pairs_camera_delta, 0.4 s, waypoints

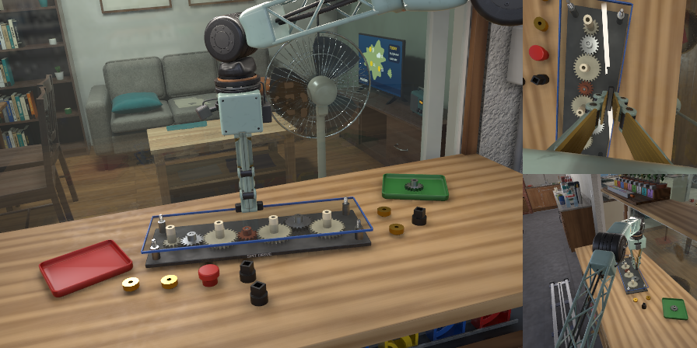R -28 55 1042, 7 93 36, -7 -36 93, 13. Base. Camera 495, -7 -93 -36

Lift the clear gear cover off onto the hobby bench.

position x=+0 y=-21 z=-9 grip=-13 | base forward=+0 left=+0 turn_left=+0.0
